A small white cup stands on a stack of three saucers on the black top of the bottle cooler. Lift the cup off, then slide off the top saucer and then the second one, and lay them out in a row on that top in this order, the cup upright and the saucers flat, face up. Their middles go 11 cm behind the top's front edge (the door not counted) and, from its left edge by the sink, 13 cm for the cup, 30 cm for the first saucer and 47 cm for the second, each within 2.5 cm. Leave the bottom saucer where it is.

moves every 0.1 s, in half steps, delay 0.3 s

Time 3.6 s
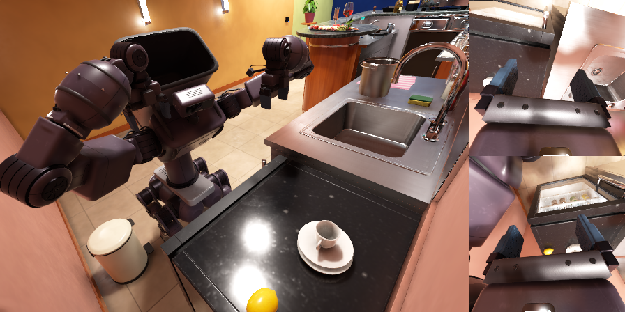C536 R431574400500600500571500570094e390571337 L532586446500600501571500571094e572571515

hold
R507504496500510500500 L502502496500502500500
R515508490500528500500 L502504489500504500500
R533516477500556500500 L506508475500510500500
R550526463499584498500e492508498 L510512463500516500500
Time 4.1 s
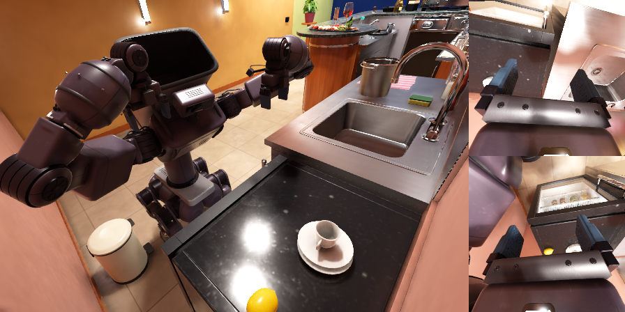C536 R431574399500600500573500568094e390571337 L532586446500600501571500570094e572572515

R573538447497600499500e493508497 L513518446500522500500
R589548434497608499500 L517522433500528500500
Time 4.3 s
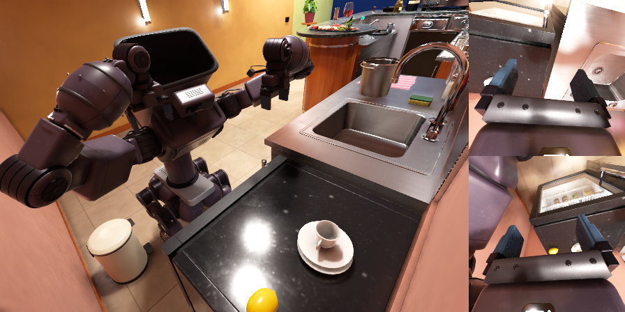C536 R436577396500600500588500547094e390572337 L533587442500600501574500567094e572572513

R598554424497610499500 L518526420500536500500
R602558419497610499500 L521528413500540500500e502510432
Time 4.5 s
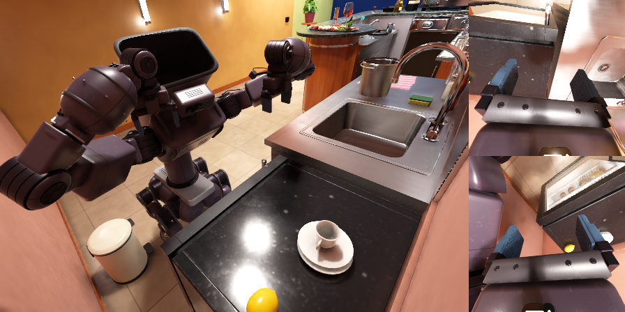C536 R444581390500600499599500510094e389572336 L534589436500600501580500560094e573572508

R601556417497610499500 L520528412500542500500
R600556418497610499500 L522528411499544498500
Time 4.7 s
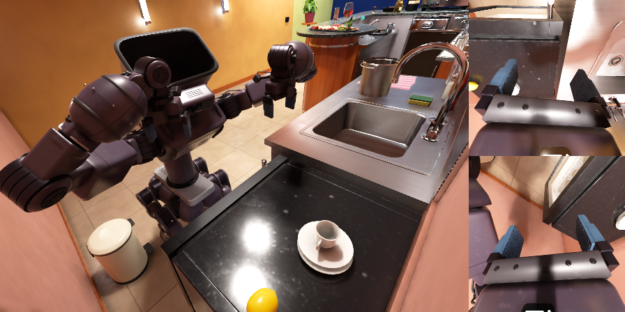C536 R452585384500600499598500480094e391575335 L536591430499600501586500552094e573574501

R599558414497610499500e543512494 L522532408497544499500
R597558410497610499500 L522532408498544501500
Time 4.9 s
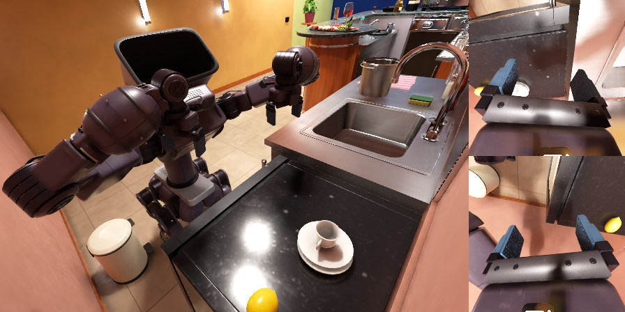C536 R462591375499600499582500443094e395576334 L538594421499600501592500538094e573575494

R594556410497610499500 L522528411500544500500
R593556411498608501500 L522528411499544498500
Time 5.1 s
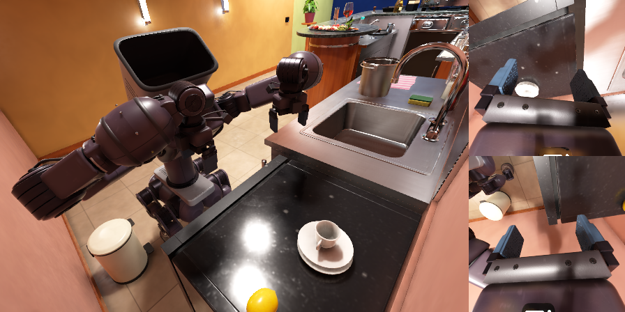C536 R475598364497600499545500411094e400578333 L541598408499600501598500519094e573577485

R592558406498610501500e559516500 L523532410499544498500e481516429
R592558406497610499500e560514502 L523532410497544499500e477516430
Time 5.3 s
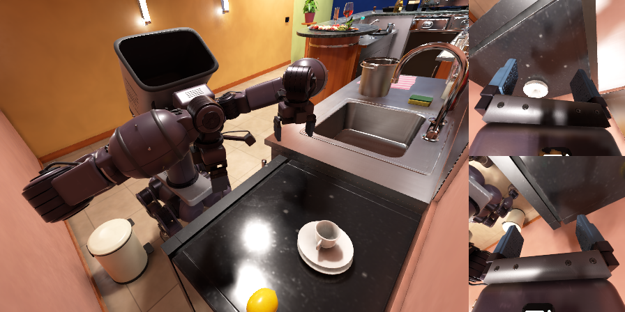C536 R482602357497600500516500401094e405580333 L542600401499600501600501506094e571580477

R587554405497610499500e565516506 L520526409497544499500e473516427
R585554406500610500500e571520507 L522528411499544498500e467518426
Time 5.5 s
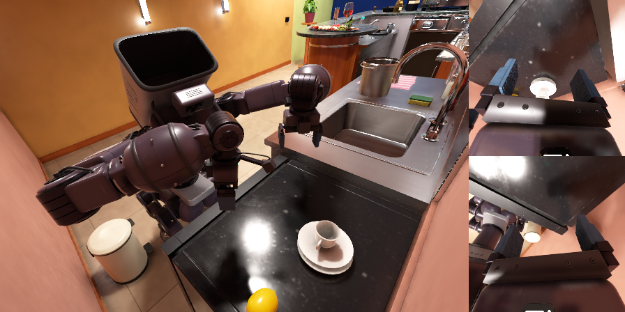C536 R492609347496600501476500403094e411582332 L545603392500600501600500490094e569582470

R576552411500610500500e567520509 L523532410500544500500e463516426
R563544424499610498500 L522530411500542500500
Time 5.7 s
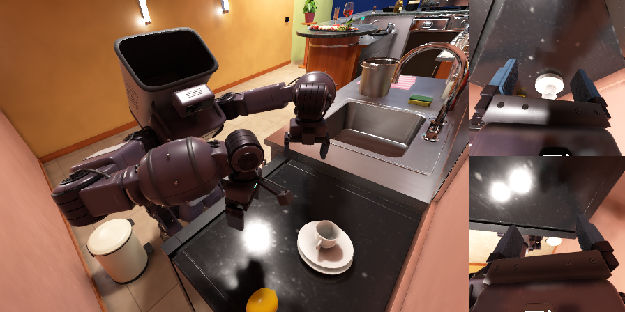C536 R501614337496600503440500420094e418583333 L547606382500600501597500474094e566584462

R547530444499610498500 L518526413497540499500
R531518464499610498500 L519524417497538499500
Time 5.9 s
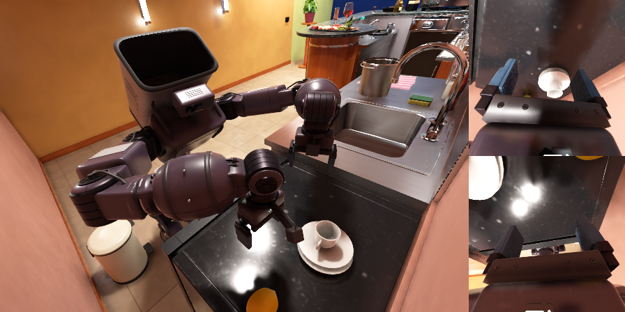C536 R509620327497600505414500450094e426586334 L550610373500600501591501459094e562585454

R519508481499608498500 L517524430499532498500
R509504492499606498500 L515520441499524498500
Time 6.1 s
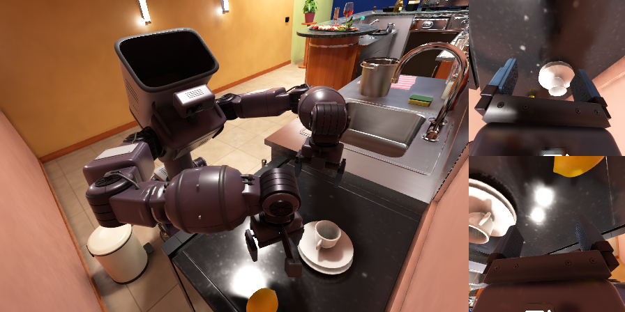C536 R514623320499600506401500488094e431587334 L551612363499600501584501446094e557587446

R503500498502590499500e491492501 L511512458499516498500
R500498500502564499500 L507506474497510499500
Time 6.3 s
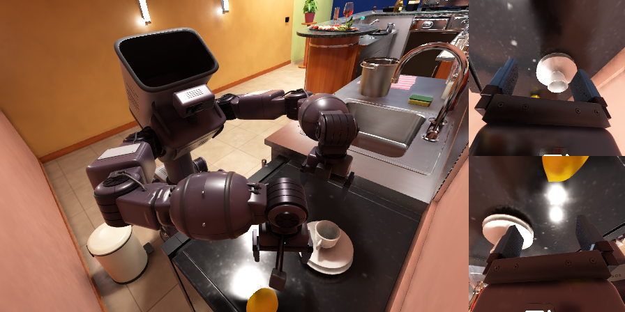C536 R516625318502600506407500536094e432588335 L554616354500600501575501434094e551589439

R502498499500536500500 L503502486497506499500
R503504498500514500500 L504502491
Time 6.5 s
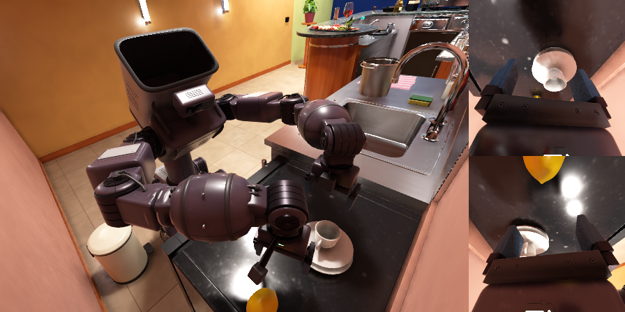C536 R516625318504600506419500558094e432587335 L555617351500600501572501431094e546590434

R505504497500504500500 L502502492
hold
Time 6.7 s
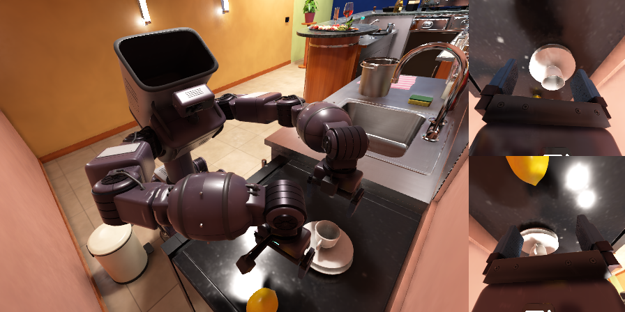C536 R516624318505600505429500570094e431586335 L555617349500600500571500429094e544590433

L499498503500500500500
hold
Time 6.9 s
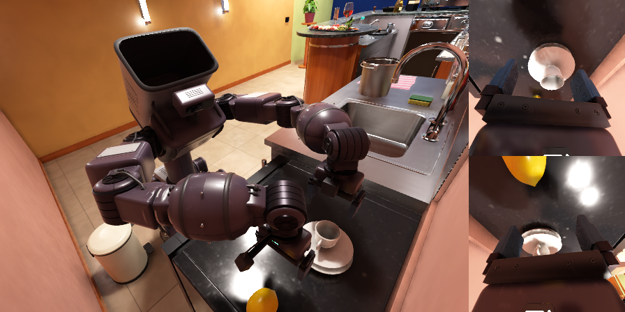C536 R517625317505600505430500571094e432587335 L555617348500600500570500429094e543590432

L500502500500500500491
L496504486
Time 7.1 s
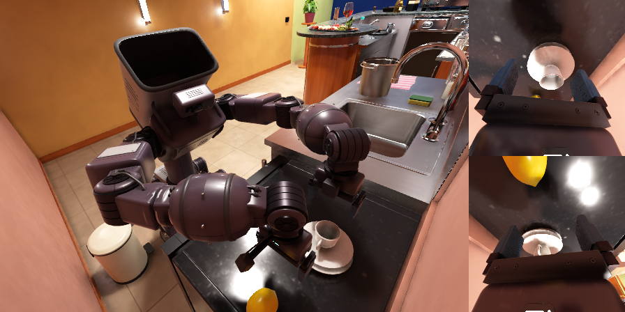C536 R517624317505600505430500571094e432587335 L555617348500600500570500429094e543590432

L488506470
L479512456
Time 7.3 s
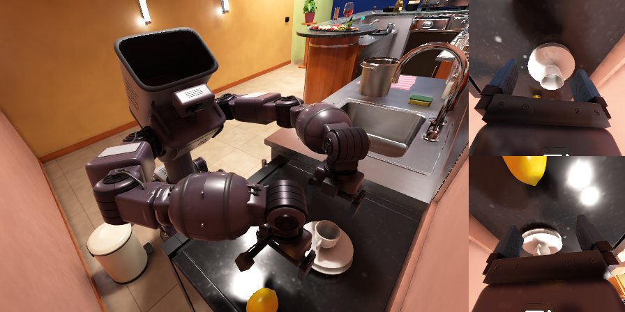C536 R517625317505600505430500571094e432587335 L555617348500600500570500429094e543590432

R499500498 L479516456
L485514472
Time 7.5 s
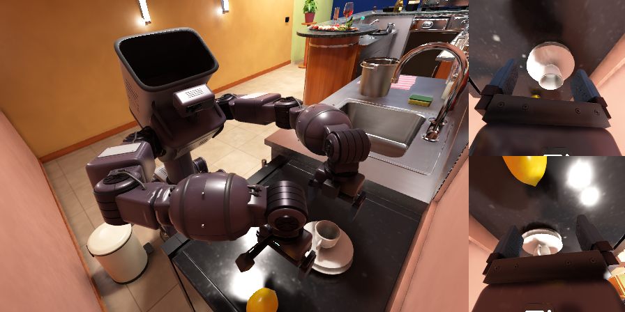C536 R517625317505600505430500571094e432587335 L554618345500600500570500429091e539590428

L491506486
R501500502
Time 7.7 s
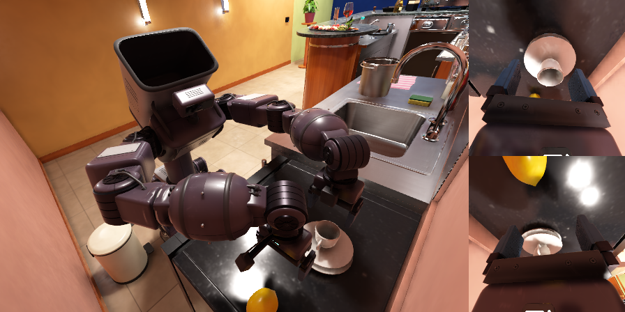C536 R517625317505600505430500571094e432587335 L551620340500600500570500429085e529591422

L500498500
R500502500
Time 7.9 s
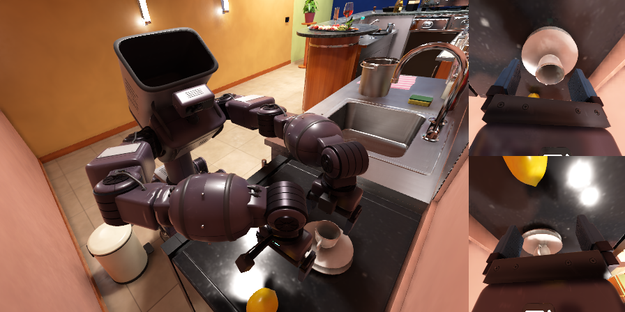C536 R517625317505600505430500571094e432587335 L551620339500600500570500429085e524591420

R500500500
hold
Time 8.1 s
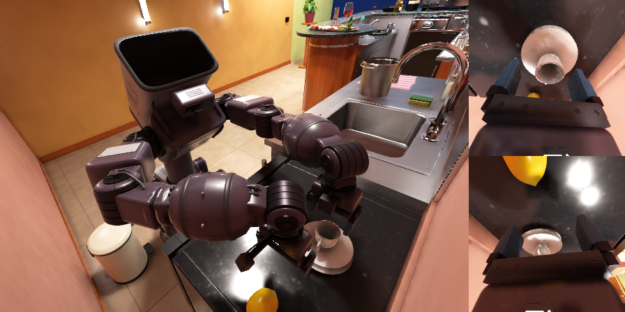C536 R517625317505600505430500571094e432587335 L551620339500600500570500429085e524591420

L498500497498496501500
L500504496493486507500
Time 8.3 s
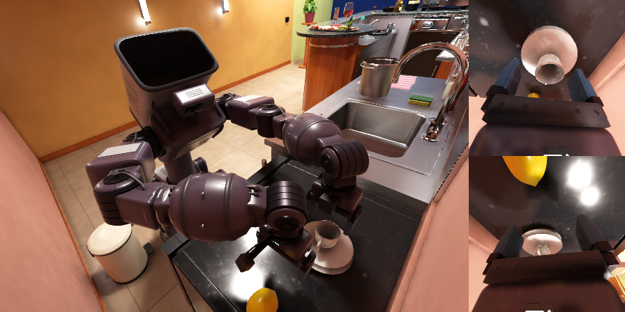C536 R517625317505600505430500571094e432587335 L551620339500600500570500429085e525591420

L498506494486478511500
L500508493484474512500
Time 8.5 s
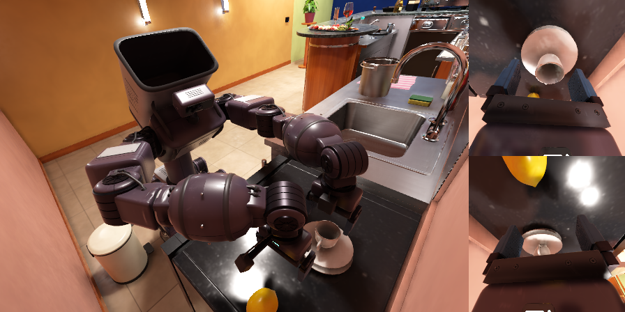C536 R517625317505600505430500571094e432587335 L551620339500600499571499430085e524591420

R500500500 L497510492484474512500
L494510490486478511500
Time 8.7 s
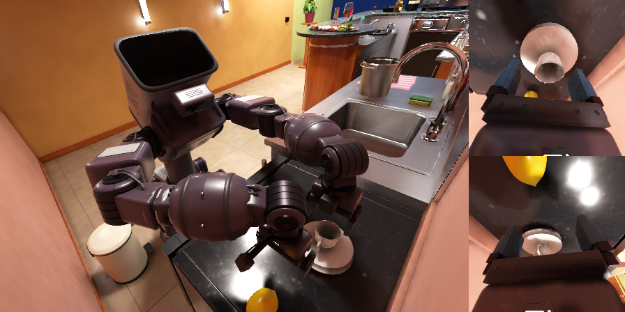C536 R517625317505600505430500571094e432587335 L551621338496600494576499436085e530592423

L499518491489484509500e526510514
L495532484494492506500
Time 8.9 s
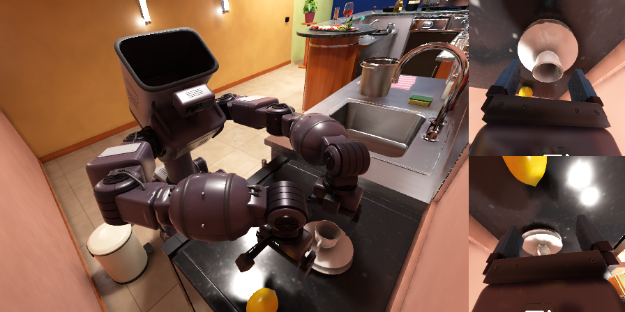C536 R517625317505600505430500571094e432587335 L550622337493599488582499443085e536593425

L491542482
L490542485
